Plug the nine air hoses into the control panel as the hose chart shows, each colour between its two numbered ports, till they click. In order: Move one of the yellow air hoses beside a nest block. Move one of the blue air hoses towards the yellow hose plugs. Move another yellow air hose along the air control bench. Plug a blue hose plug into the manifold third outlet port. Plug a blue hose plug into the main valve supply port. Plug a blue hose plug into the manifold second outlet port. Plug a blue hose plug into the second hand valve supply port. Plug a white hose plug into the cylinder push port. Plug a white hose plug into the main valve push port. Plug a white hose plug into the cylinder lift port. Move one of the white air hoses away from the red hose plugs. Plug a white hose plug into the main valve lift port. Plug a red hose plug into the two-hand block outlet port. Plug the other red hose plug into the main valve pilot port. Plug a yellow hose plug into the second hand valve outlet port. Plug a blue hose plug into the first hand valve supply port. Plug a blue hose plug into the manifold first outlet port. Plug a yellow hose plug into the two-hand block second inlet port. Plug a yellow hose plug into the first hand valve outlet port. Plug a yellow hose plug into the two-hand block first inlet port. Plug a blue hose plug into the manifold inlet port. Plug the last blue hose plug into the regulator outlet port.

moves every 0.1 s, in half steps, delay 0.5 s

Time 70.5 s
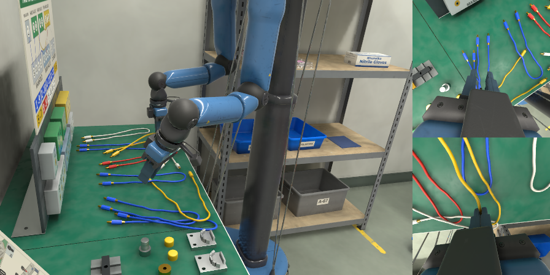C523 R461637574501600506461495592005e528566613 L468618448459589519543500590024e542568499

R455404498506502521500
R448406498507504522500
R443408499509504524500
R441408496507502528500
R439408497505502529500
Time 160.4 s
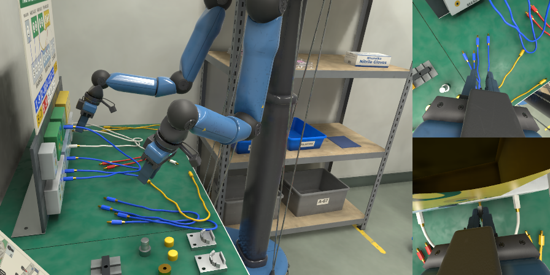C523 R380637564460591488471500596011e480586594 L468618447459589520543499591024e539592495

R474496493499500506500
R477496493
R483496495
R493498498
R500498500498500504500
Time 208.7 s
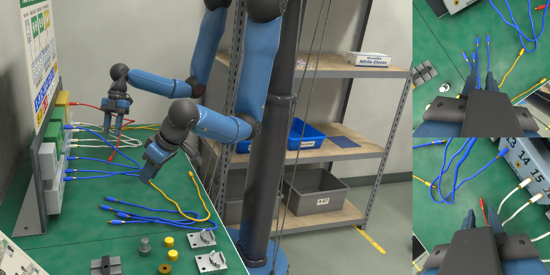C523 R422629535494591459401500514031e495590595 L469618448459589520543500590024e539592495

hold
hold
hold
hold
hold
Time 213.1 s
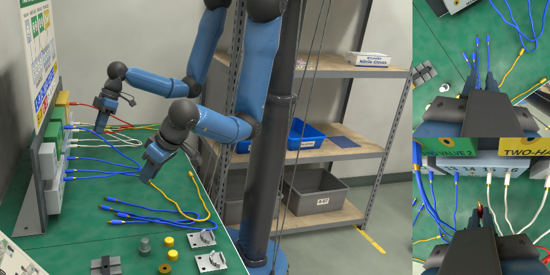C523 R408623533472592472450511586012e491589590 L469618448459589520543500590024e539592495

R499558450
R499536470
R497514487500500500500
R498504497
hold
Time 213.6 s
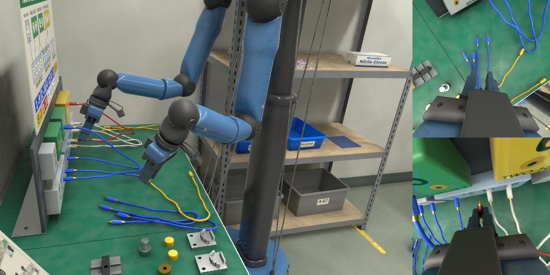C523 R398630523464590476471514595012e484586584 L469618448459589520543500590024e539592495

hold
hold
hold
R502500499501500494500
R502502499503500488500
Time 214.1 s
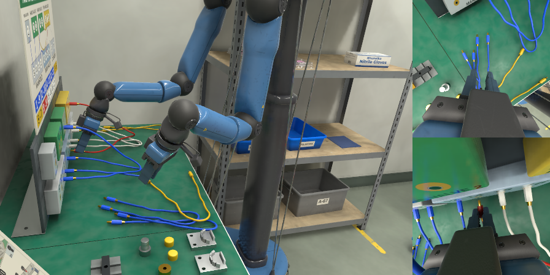C523 R397636518464590476471514595012e482584580 L469618448459589520543500590024e539592495

R500502500505498483500
R501502502506498482500
R500500500504500486500
R497500500
hold
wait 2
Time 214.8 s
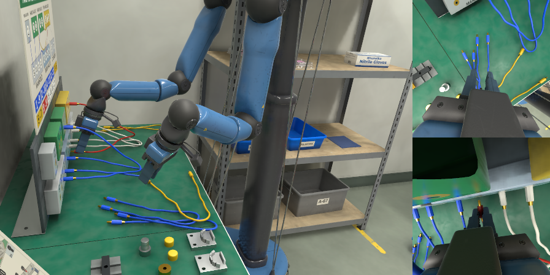C523 R397637517471593477472514595012e479582578 L469618448459589520543500590024e539592495

hold
hold
hold
R498498497502498499500
R495496497
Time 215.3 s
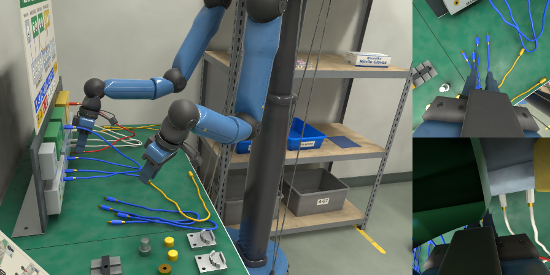C523 R397637517477595479473514595012e475580577 L469618448459589520543500590024e539592495

R493498498
R492500499
R489500499
R488498497
R486498496
R482498494498500501500
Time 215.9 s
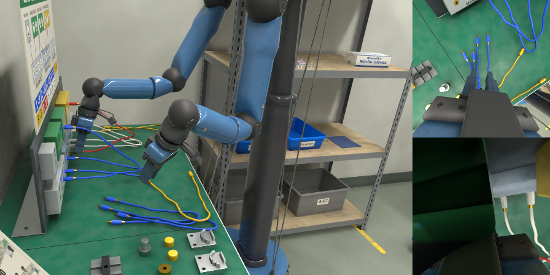C523 R396637517477595480472514595012e474579576 L469618448459589520543500590024e539592495

R479498493
R479498493498500504500
R477498493
R473496491
R473496491498502504500
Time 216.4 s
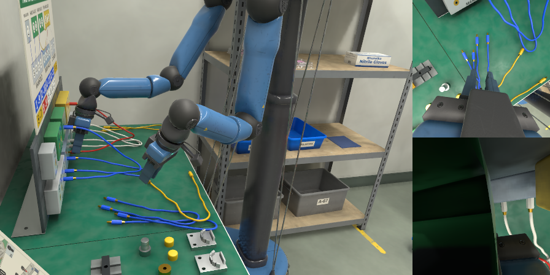C523 R394637516478595480472513595012e472578575 L469618448459589520543500590024e539592495

R474496493
R483496495
R493496498
R499498498502500496500
R503498500501500494500
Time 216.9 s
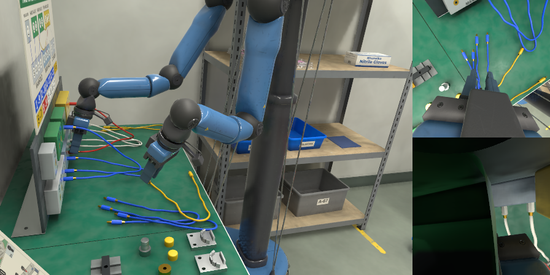C523 R393637516476595479471514595012e471577574 L470618448459589520543500590024e539592495

R503498500
R503498500
hold
hold
R500498500500500497500
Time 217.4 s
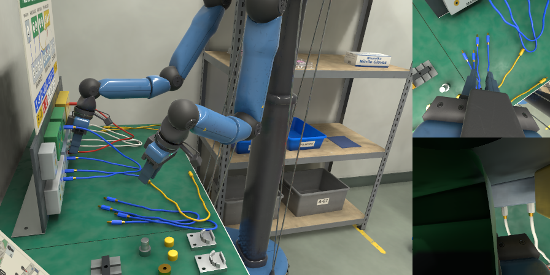C523 R392637516475595479471514595012e472578575 L469618447459589520543500590024e539592495

R497496500
R493496498500500500500
R490496497
R485496497
R482494497
R479494493498500501500
R477494493
R474494493
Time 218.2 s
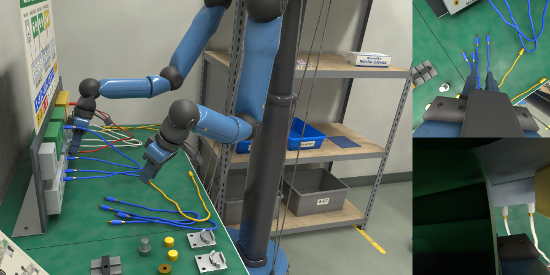C523 R392637516475595479471514595012e472578575 L469618448459589520543500590024e539592495

hold
R482494497
R492496499500500500500
R500496500
R503498500500500497500
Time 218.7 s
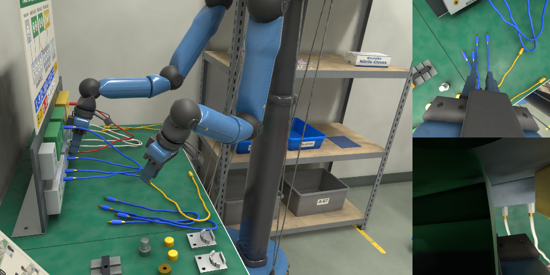C523 R392637516475595479471514595012e471577574 L470618448459589520543500590024e539592495

R503498500
hold
hold
hold
R504498502
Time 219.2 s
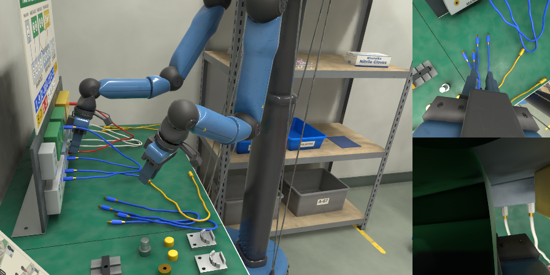C523 R392637516475595479471514595012e472578575 L468618447459589520543500590024e539592495

R507498502
hold
hold
hold
R507498502502500499512
hold
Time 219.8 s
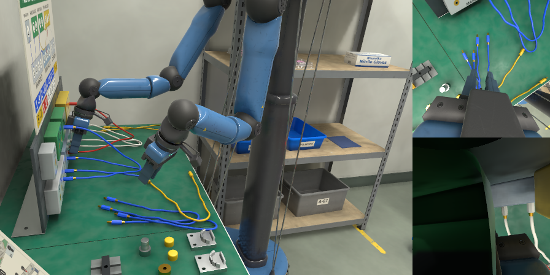C523 R393637516476595479471514595012e472578575 L469618447459589520543500590024e539592495

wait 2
R504498502500500500500
hold
R505488503
R512468508
R525444516501500502500
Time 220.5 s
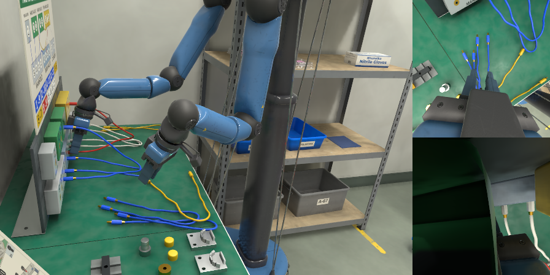C523 R393637516476595479472514595024e472578575 L469618447459589520543500590024e539592495

R537420524504500502500
R542404528506500501500
R542402528506500501500
R537412540504502502500
R526424558504502502500
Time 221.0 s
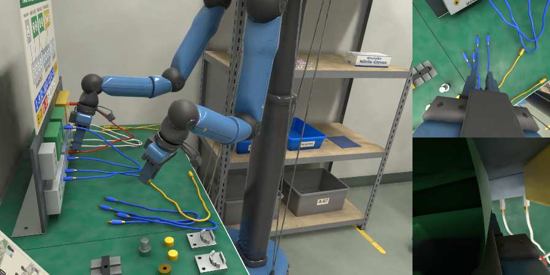C523 R395632518476595479472514595024e474579576 L469618447459589520543500590024e539592495

R513446581504504502500
R502472598502506503500
R493490610502506506500
R488498614502506506500
R487500612504506505500
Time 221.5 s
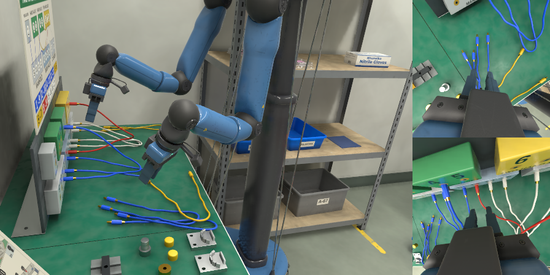C523 R406607527473595483472510596024e480583580 L469618447459589520543500590024e539592495

R487500610504506505500
R487502610505506506500
R486502611505508506500
R487500612502508506500
R489500611502506506500
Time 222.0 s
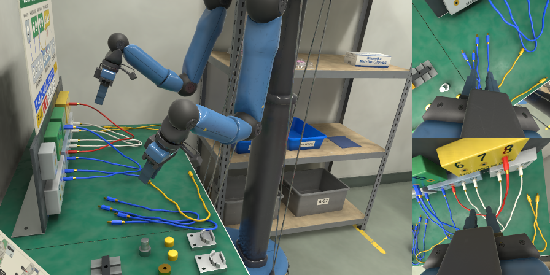C523 R405601555469594485476507597024e486587590 L469618448459589520543500590024e539592495

R487508610505506506500
R488524604505506506500
R492550586504504505506
R493578559502504503500
R496598534501504502510
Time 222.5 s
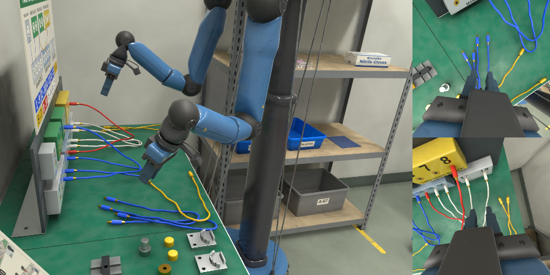C523 R402601585463592490482504598024e491590600 L469618448459589520543500590024e539592495

R499606518
R499604508
R500594503501500502500
R500570500
R502536499
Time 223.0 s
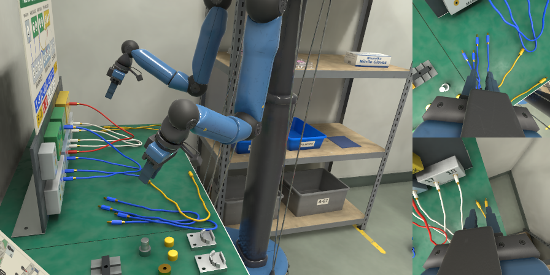C523 R400615608459591493486501599024e497591605 L469618448459589520543500590024e539592495

R500514497
hold
hold
hold
R498514501502502496490
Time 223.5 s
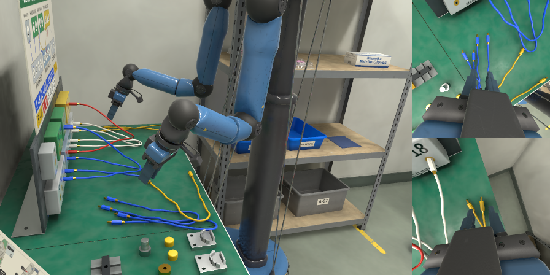C523 R400638610458591494486501599034e503592604 L469618448459589520543500590024e539592495

R496528501502504493500
R492536499501506492500
R492536499
R493532501500502497500
R496526501
R497512500
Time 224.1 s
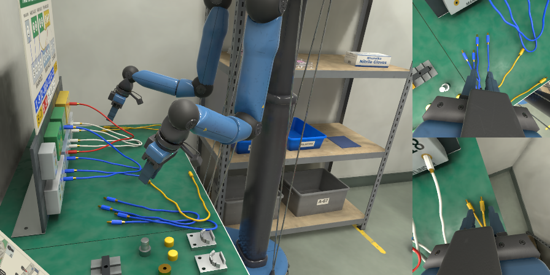C523 R399640610459591495487500599034e502592604 L469618448459589520543500590024e539592495

hold
hold
R500500500500500500476
hold
hold
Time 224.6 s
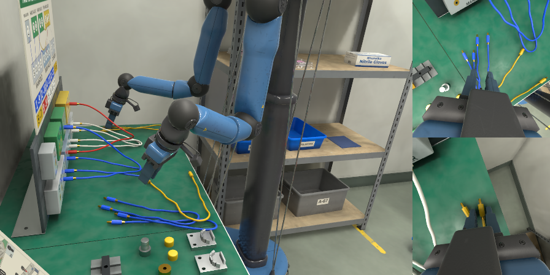C523 R397650610463593496490500599024e498591604 L469618448459589520543500590024e539592495

hold
hold
hold
R500488500
R502466499
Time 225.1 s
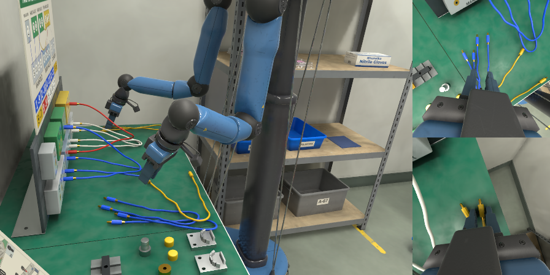C523 R397650610463593496490500599024e498591604 L469618448459589520543500590024e539592495

R508440494
R517416486500498500500
R525406477500496500500
R533404471498496501500
R538406467498496501500
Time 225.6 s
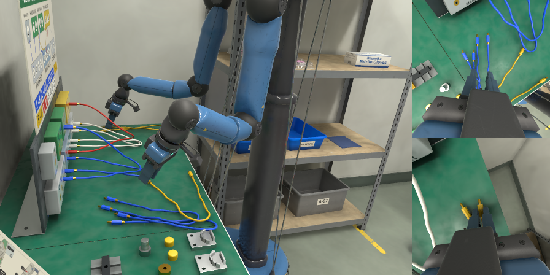C523 R397649610463593496490500599011e498591604 L469618448459589520543500590024e539592495

R537410463500494500500
R538416452500494500500
R540426438498494501500
R539444423500494500500
R536462410500494500500
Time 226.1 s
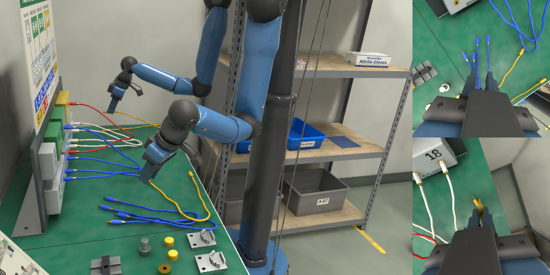C523 R402627605462592496488500599011e502592604 L469618448459589520543500590024e539592495

R534478401
R533490400497496500500
R532494398498494501500
R528496396498494501500
R523498395
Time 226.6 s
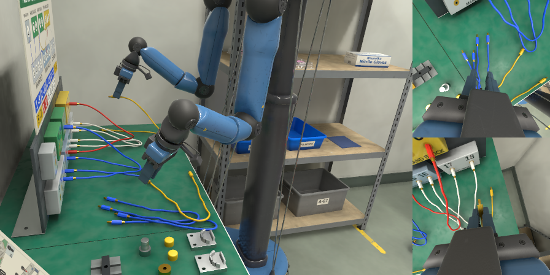C523 R413606590461592494483499599011e504592602 L469618448459589520543500590024e539592495

R518498394497494500500
R508502394498492501500
R498506394498492501500
R482510397498494501500
R463512405498494501500
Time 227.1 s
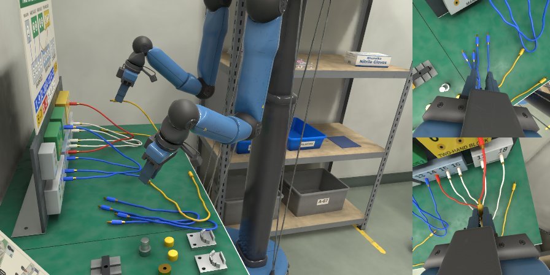C523 R422602563460592492479499598011e504592599 L469618448459589520543500590024e539592495

R441514419498494501500
R420516441
R412514460
R416510472
R437506481
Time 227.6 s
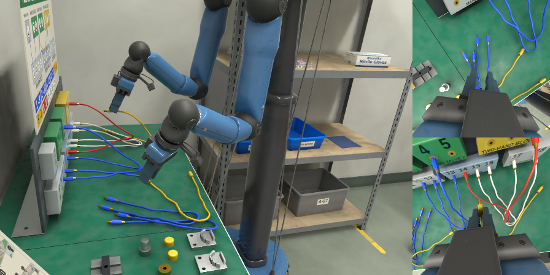C523 R422603534460591490474499597011e496589588 L469618448459589520543500590024e539592495

R463502491
R485500497
hold
hold
hold
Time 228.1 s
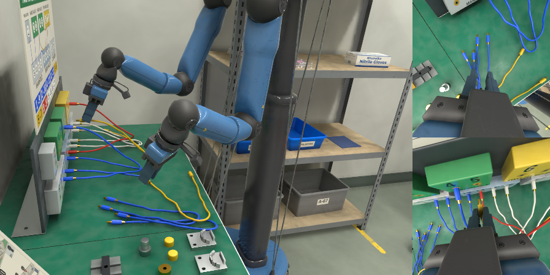C523 R402607519460591488471500596011e481582575 L469618447459589520543500590024e539592495

hold
hold
hold
hold
hold
